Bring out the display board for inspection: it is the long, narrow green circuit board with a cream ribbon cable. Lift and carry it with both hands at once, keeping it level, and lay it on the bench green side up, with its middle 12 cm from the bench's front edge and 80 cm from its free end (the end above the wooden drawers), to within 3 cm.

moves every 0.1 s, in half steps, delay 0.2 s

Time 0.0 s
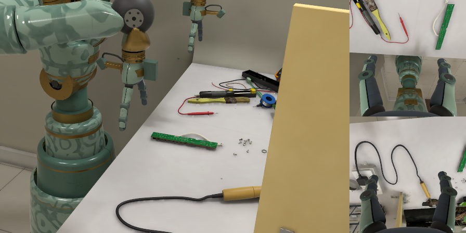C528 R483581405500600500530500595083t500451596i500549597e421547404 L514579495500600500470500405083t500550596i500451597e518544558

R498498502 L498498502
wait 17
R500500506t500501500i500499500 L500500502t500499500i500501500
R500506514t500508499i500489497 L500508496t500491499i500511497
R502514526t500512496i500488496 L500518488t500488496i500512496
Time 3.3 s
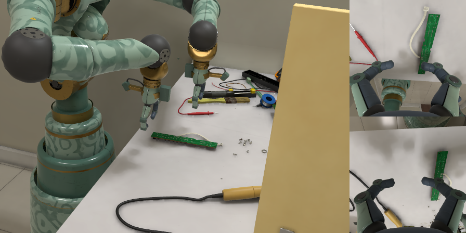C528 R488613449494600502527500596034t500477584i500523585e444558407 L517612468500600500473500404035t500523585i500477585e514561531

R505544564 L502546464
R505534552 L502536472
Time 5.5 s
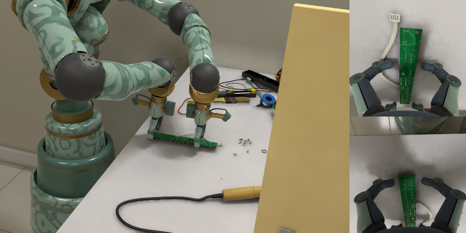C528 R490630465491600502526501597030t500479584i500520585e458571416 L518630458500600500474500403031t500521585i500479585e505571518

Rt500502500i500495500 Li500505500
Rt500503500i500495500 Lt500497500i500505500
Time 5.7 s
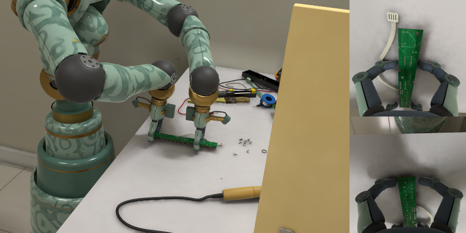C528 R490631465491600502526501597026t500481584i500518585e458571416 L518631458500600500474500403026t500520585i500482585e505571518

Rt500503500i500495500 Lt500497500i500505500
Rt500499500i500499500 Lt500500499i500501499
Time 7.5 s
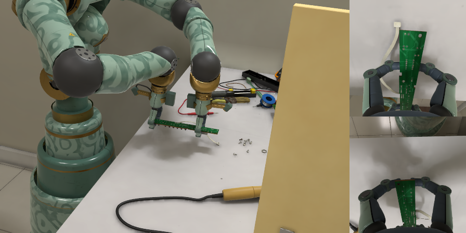C528 R490622465491600502526501597009t500487584i500507584e458567415 L518622458500600500474500403010t500513584i500492584e508566519

hold
R498488502e504488498 L498488502
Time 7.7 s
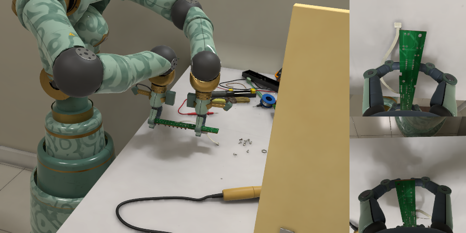C528 R490622465491600502526501597009t500487584i500507584e458567415 L518622458500600501474501403010t500513584i500492584e508566519

R496478496500496500500 L496478498498498500500
R488470476500488500500 L490470488498490500500
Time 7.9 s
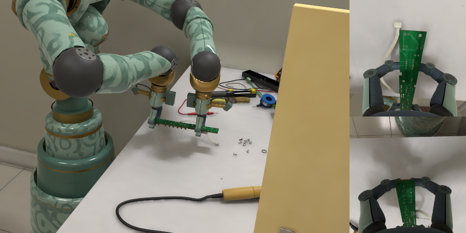C528 R490622465491600502526501597009t500487584i500507584e458566414 L518622458500600501474501403010t500513584i500492584e508566519

R478472458500482500500 L482472478500482500500
R476502454500480500500 L480502474500478500500
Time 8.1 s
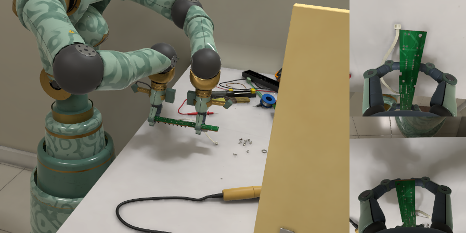C528 R489619464491600502523501597009t500487584i500507584e456564413 L518619457500600500476500403010t500513584i500492584e508564518

R480536458500482500500 L482534476500480500500
R488552474500488500500 L488550486500488500500
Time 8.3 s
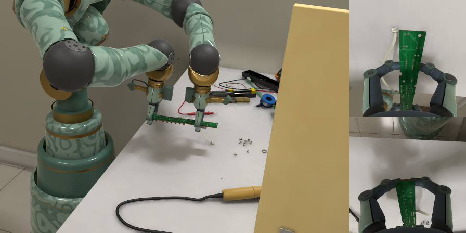C528 R487617459491600501516500599009t500487584i500507584e451562410 L516617454500600500483500401010t500513584i500492584e506564515

R494552490 L494552496
R498538498 L496538502
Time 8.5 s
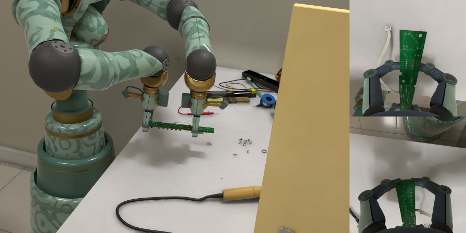C528 R485622454491600501510500599009t500487584i500507584e448564409 L514622451500600500490500400010t500513584i500492584e503567512

R498524502 L498522502
R498514504 L498514504
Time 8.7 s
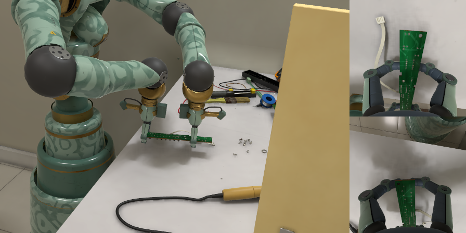C528 R485628453491600501509500600009t500487584i500507584e448566410 L514628451500600500491500400010t500513584i500492584e501570511

R500510502 L498510504
hold
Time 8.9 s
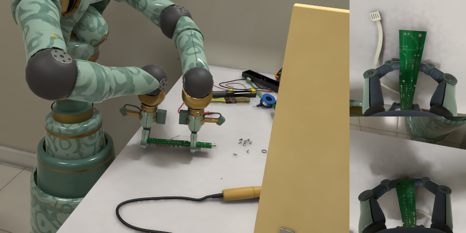C528 R485630453491600501509500600009t500487584i500507584e448567410 L514630451500600500491500400010t500513584i500492584e500571510

L498500502
R498498502t500506498i500490494 Lt500494498i500510493
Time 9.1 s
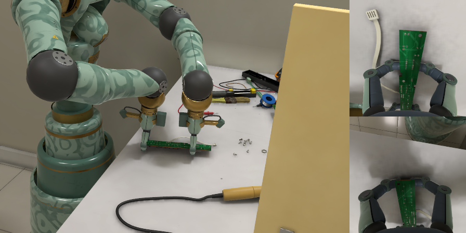C528 R485631453491600501509500600009t500487584i500507584e448567410 L514631451500600500491500400010t500513584i500492584e500571510

hold
Rt500505498i500493495 L498498504t500495498i500508495
